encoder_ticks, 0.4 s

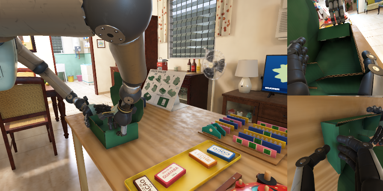R joints 87 59 -117 116 -33 8 55, 431 -133 94, 1 60 -80, 3 80 60, 15, tips 0 -21 145, 23 12 145, 0 12 145, -23 13 145. L joints 47 57 -101 95 11 42 117, 434 87 78, 13 -99 -11, -94 -9 -32, 126, tips 0 73 145, 23 -72 147, 0 -71 147, -23 -72 147. Torso joints 765. Base. Camera 151 -751 411, 55 80 -25, 82 -58 -4
3040,2716,711,3369,1669,2137,2669,15,0,-21,145,23,12,145,0,12,145,-23,13,145,2582,2694,897,3124,2170,2530,3383,126,0,73,145,23,-72,147,0,-71,147,-23,-72,147,765,0,0,2048

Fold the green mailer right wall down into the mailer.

3132,2533,722,3396,1415,2007,2895,20,0,-21,145,23,18,146,0,18,146,-23,18,146,2574,2687,899,3109,2162,2539,3413,126,0,73,145,23,-72,146,0,-72,147,-23,-58,151,765,0,0,2047
